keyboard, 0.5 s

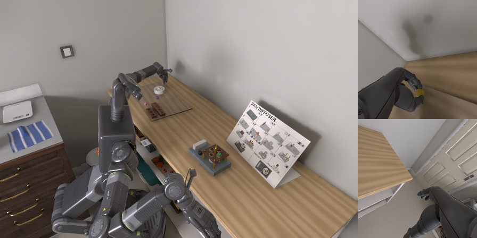R 79 849 479, 0 100 0, 87 0 -49, 96, tips 15 -12 123, 21 106 124, 4 106 125, -13 107 122, -28 104 102. L -130 983 1897, 2 100 10, -24 10 -97, 16, tips 15 -30 124, 24 -59 126, 7 -62 125, -10 -40 63, -22 -40 57. Base. Camera 1033, -1 59 81, 100 1 0

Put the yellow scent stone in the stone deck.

L> d30 r31 s97 e19 x15 thumb 0 -6 -2 index 0 2 -1 middle 0 3 -1 ring 0 0 -4 little 0 -1 -3
